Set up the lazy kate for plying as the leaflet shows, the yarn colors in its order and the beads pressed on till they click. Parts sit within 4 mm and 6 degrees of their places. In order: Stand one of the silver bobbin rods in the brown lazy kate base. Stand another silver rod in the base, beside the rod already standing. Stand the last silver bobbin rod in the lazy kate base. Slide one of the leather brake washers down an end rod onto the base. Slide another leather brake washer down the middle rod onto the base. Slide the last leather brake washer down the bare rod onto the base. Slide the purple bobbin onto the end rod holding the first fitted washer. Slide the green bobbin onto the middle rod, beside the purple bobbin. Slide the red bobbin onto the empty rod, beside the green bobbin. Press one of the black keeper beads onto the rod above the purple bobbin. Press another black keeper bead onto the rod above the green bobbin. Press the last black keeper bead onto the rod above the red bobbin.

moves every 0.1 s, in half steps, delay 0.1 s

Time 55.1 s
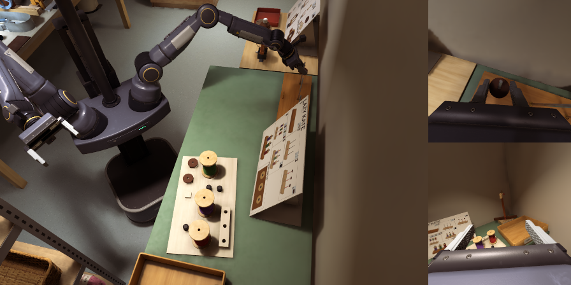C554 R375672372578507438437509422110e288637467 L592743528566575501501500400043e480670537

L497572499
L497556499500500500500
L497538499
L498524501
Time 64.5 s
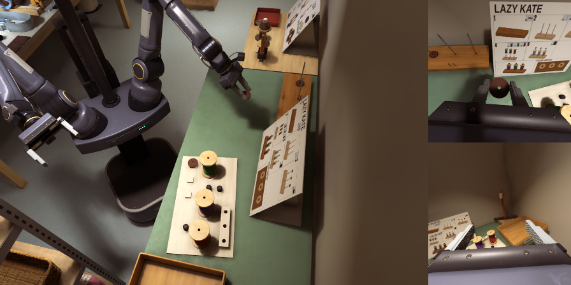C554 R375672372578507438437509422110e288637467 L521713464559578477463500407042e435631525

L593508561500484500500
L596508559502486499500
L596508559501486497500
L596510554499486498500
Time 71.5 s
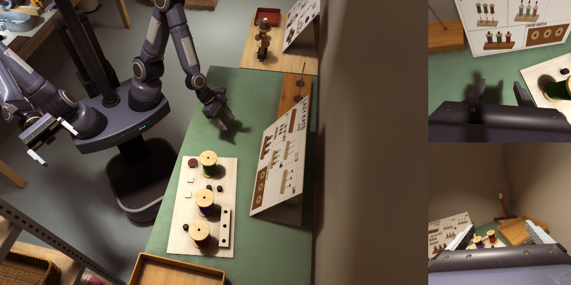C554 R375672372578507438437509423110e288637467 L499744451554579470451501413060e449635510

L413518429500512500500
L416518430498512501500
L412520427501512502500
L416520430501510502500
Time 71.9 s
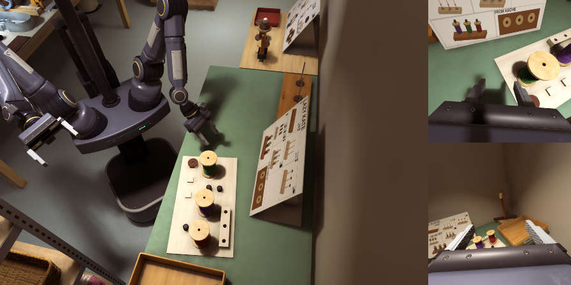C554 R375672372578507438437509423110e288637467 L479748433551578464442500418060e452638497

L424524437500508500500
L438528450498506501500
L460528469498504501500
L480526484
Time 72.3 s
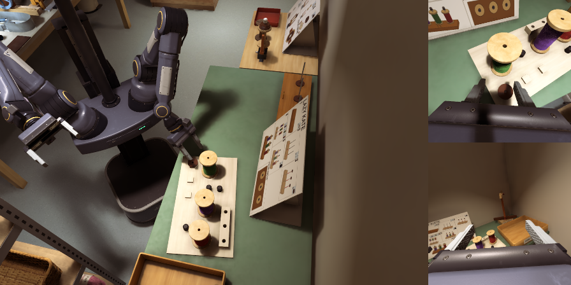C554 R375672372578507438437509423110e288637467 L463754419548579462437500422060e453643481

L493514495500502500500
hold
L499498503
hold
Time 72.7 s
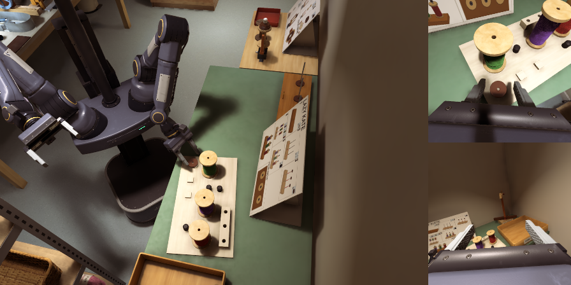C554 R375672372578507438437509422110e288637467 L460757417548579461436500423060e454645476

hold
hold
L501500502
L502500504
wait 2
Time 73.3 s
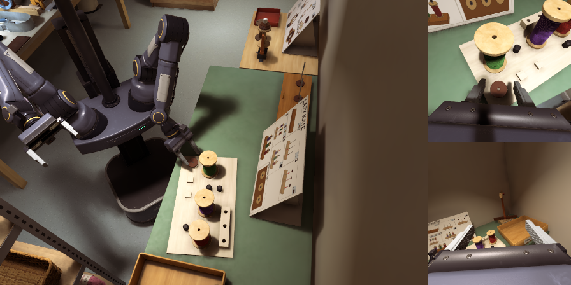C554 R375672372578507438437509422110e288637467 L460758417547579461436500423060e454645476

hold
L499518503
L498536501
L500540500
L501532502
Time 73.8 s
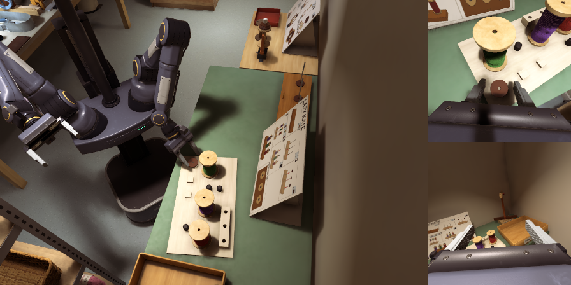C554 R375672372578507438437509422110e288637467 L460762417547579461436500423060e455648473

L499520503
L499508503
hold
L499500503
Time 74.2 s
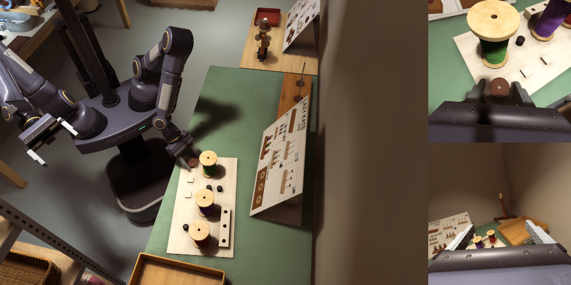C554 R375672372578507438437509422110e288637467 L460767417548579461436500423060e457652469

L498500501500500500460
L498500501500500500460
L499498503500500500460
hold
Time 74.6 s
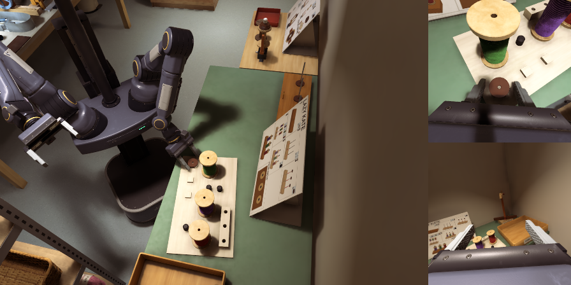C554 R375672372578507438437509422110e288637467 L460767417547579461436500423053e457652468

L501498502500500500460
L501500502500500500490
L501496502500500500490
L503482505500500500490
L508466510
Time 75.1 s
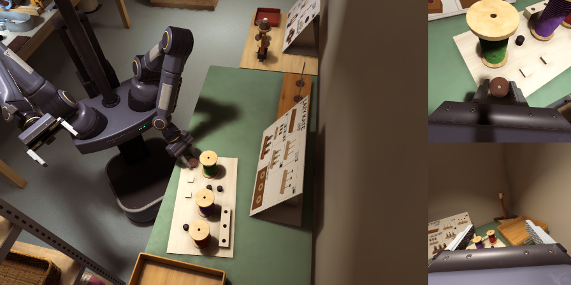C554 R375672372578507438437509422110e288637467 L460767417547579461436500423042e457652469

L527450524499496498500
L548440542499494498500
L564438554500494500500
L570438560500492500500
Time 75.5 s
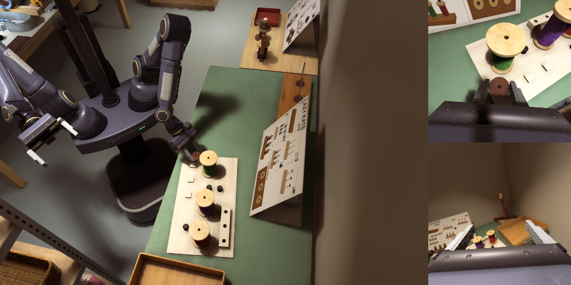C554 R375672372578507438437509422110e288637467 L466757422549579462438500422042e455644481

L573440562500490500500
L573442562500490500500
L577442560500490500500
L577444558500490500500
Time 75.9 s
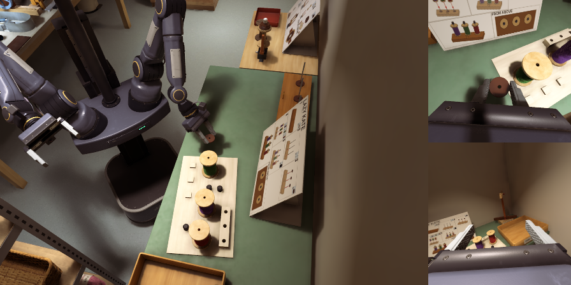C554 R375672372578507438438509422110e288637467 L480746433550579464442500418042e450635503

L581446556500488500500
L585448554500488500500
L587452550502488499500
L590454547502488499500
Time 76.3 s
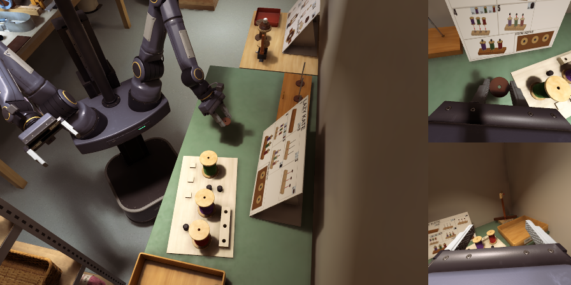C554 R375672372578507438437509422110e288637467 L499733447553579469450499413042e443632516

L593454545502488499500
L594456542499488498500
L595458539499488498500
L600460536500488500500
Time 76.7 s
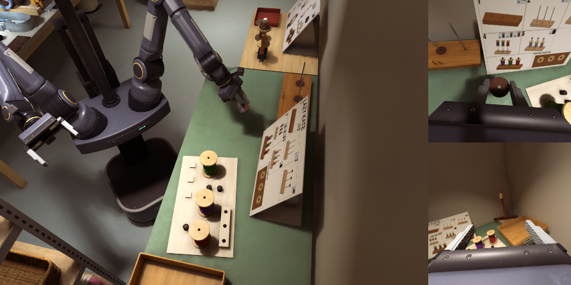C554 R375672372578507438437509422110e288637467 L519723456556579474458500409042e442632519

L598464533502488499500
L600464532502488499500
L602468533500488500500
L601474529499490498500
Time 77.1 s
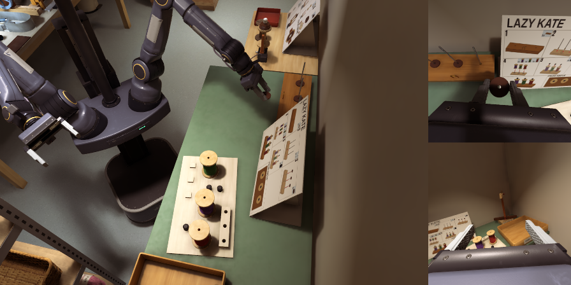C554 R375672372578507438437509422110e288637467 L541715464558579480467500406042e449635516

L601480531501490497500
L601490529501492497500e568544495
L600512527499492498500e576558506
L591534528499492498500e577564510
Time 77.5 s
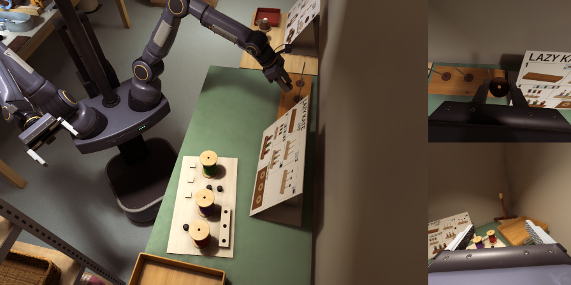C554 R375672372578507438437509422110e288637467 L563711470559579484474500404042e461642513

L563548520499494498500e559556508
L535554513499494498500
L512544505
L500528500
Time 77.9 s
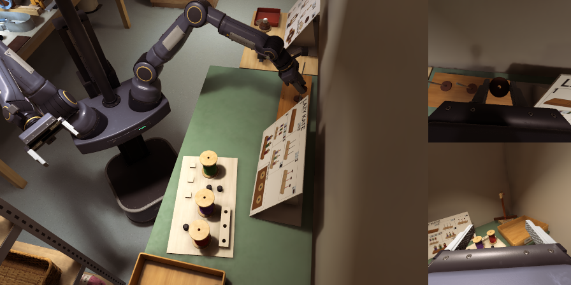C554 R376672372578507438437509422110e288637467 L578721475560579487479500402042e474654514

L496514500
hold
hold
hold
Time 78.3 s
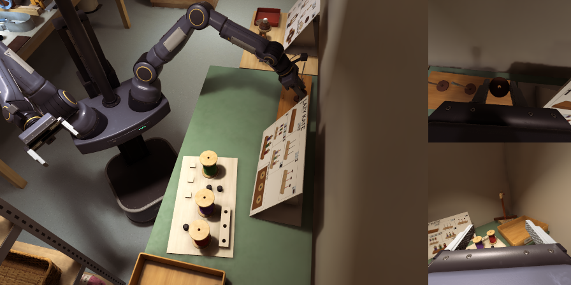C554 R375672372578507438437509422110e288637467 L578726475560579487479500402042e475655514

hold
hold
L497496499
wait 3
L496504500
L494510501
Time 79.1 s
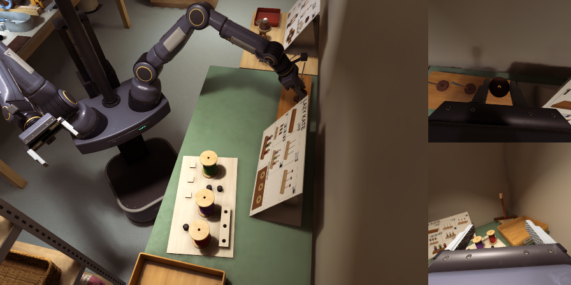C554 R375672372578507438437509422110e288637467 L578725475560579487479500402042e475655514

L496516502
L498518501
L498512501
hold
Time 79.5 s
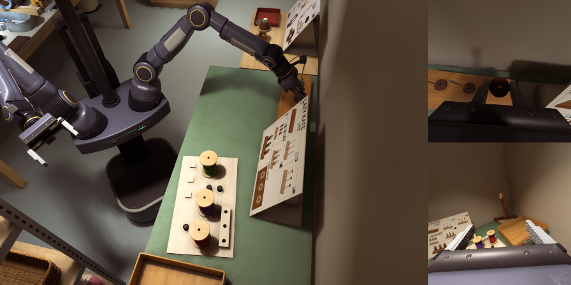C554 R375672372578507438437509422110e288637467 L578729475560579487479500402042e476656513

hold
L498512501
L498532501
L498558501
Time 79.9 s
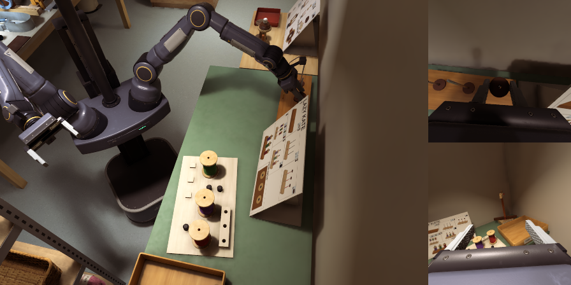C554 R375672372578507438437509422110e288637467 L578731475560579487479500402042e476656513

L498574501
L498582501
L497582499500500500500
L496572500
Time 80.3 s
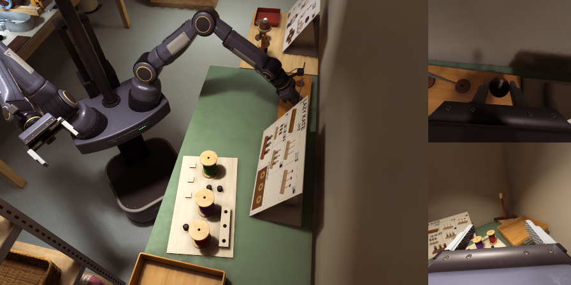C554 R375672372578507438437509422110e288637467 L578746475560579487479500402042e480662511

L496556502
L498538501
L498526501
L498512501
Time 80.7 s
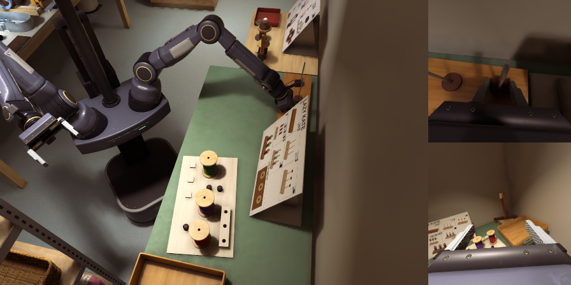C554 R375672372578507438437509422110e288637467 L578759475560579487479500402042e484667508

L498504501500500500518
hold
hold
hold
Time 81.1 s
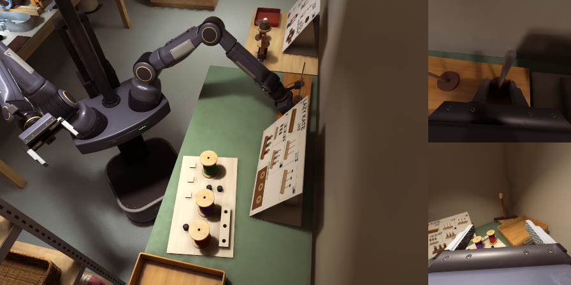C554 R375672372578507438437509422110e288637467 L578761474560579487479500402043e485669508

hold
hold
hold
hold
L486484503
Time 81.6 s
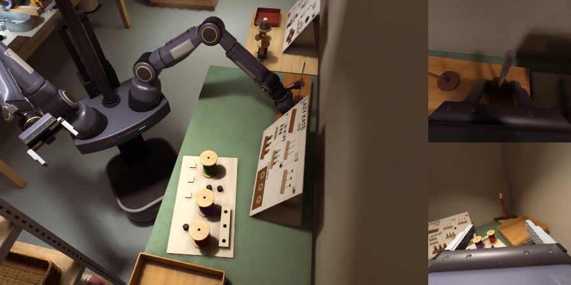C554 R375672372578507438437509422110e288637467 L578761474560579487479500402060e485669508

L472466507500502500500
L453440505499504498500
L437426505499506498500
L424420499500508500500
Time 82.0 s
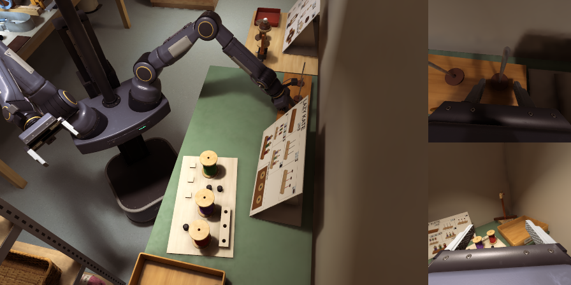C554 R376672372578507438437509422110e288637467 L572755476560579486478500402060e480661509

L417426491500510500500
L411430480500512500500
L408438473500512500500
L405448464499512498500
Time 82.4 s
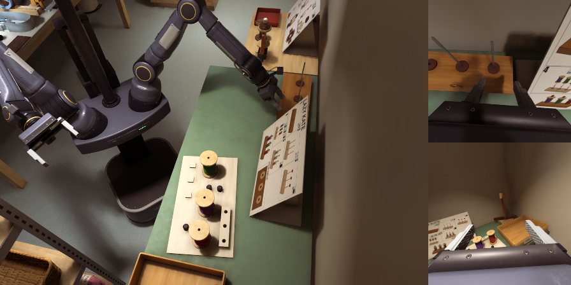C554 R375672372578507438437509423110e288637467 L555739474560578482471500404060e466646514

L403458457499514498526
L402468447498516501500
L402476442498514501500
L406486438499514498500
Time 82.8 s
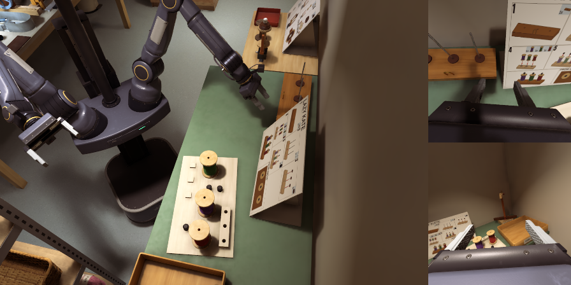C554 R375672372578507438437509423110e288637467 L535730465558577476462500408063e452637517

L409492434499516498500
L409496427500516500500
L414496426500516500500
L418500422497516499500
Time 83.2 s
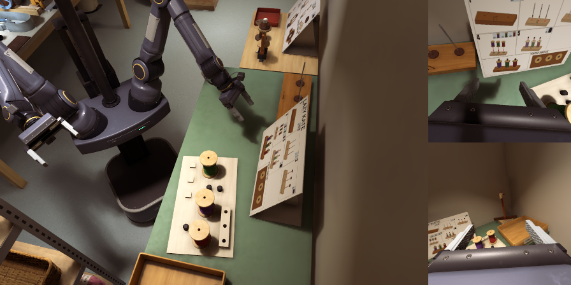C554 R375672372578507438437509423110e288637467 L516728450556577469452500412086e445634517

L422502420497516499500
L424502416499516498500
L428502414500516500500
L432504410500514500500e513506445
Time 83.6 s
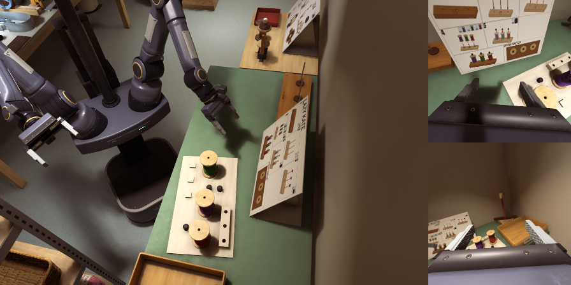C554 R375672372578507438437509423110e288637467 L499728433553576462442500419086e447634512

L438506408499514498500
L440506403499514498500
L446508402497514499500
L449510400497514499500
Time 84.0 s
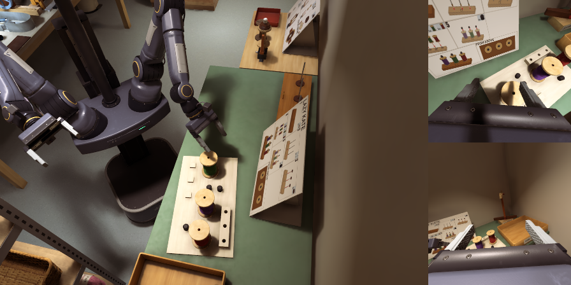C554 R375672372578507438437509423110e288637467 L485729412549575457434500425086e450636499

L449510400499512498500
L453510403499512498500
L453512403497512499500
L462516414498508501500
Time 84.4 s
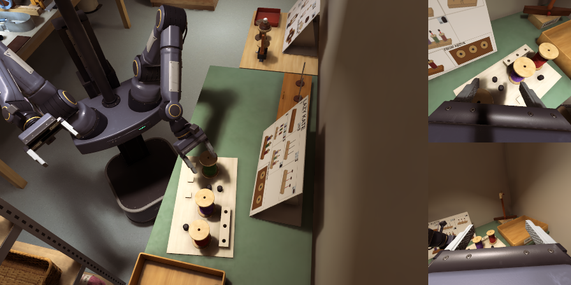C554 R375672372578507438437509423110e288637467 L475732390545575452427500432086e452642482

L471520427500506500500
L485520451499504498500
L496518472
L500510488498502501500
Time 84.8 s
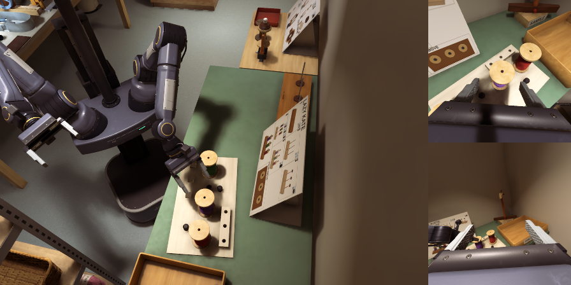C554 R375672372578507438437509423110e288637467 L468737374543575449424501435086e452649468

hold
hold
hold
hold
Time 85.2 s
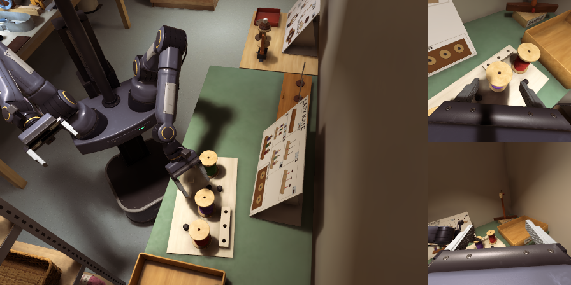C554 R375672372578507438437509422110e288637467 L468738372543574449423500436086e452650467

hold
L500500504
hold
L502500504
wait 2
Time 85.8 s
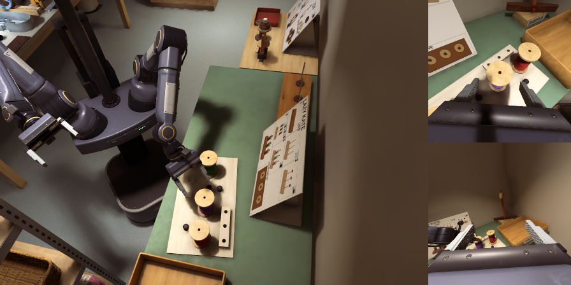C554 R375672372578507438437509422110e288637467 L469738373543574449423500436086e452650467

L504512495
L510530490
L516550484
L520562478
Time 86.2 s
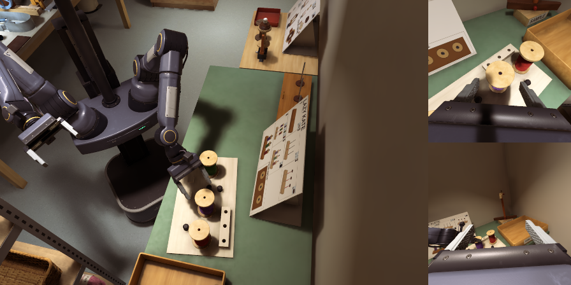C554 R375672372578507438437509422110e288637467 L470741371543575449423500436086e453652465

L521566477
L521560479
L513542486
L509528491
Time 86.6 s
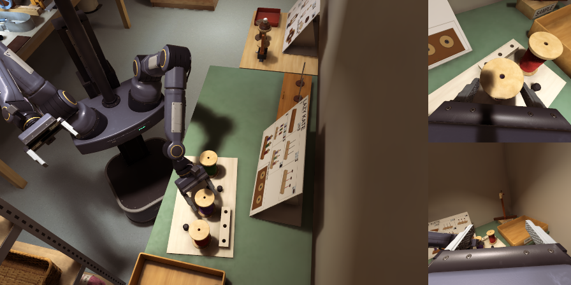C554 R375672372578507438437509423110e288637467 L475756366543575449423500436086e455661456

L504514495
L502506499
hold
hold
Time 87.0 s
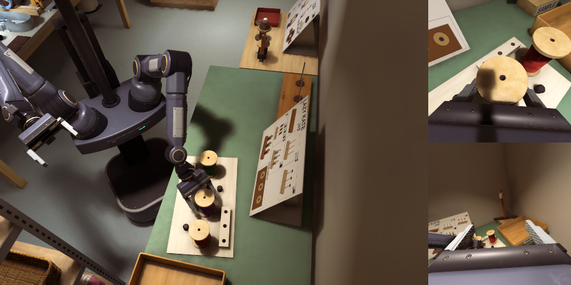C554 R375672372578507438437509422110e288637467 L476759365543574449423500436086e455664454

L501498502500500500460
L501498502500500500460
L499498503499500498460
hold
L498498501500500500460
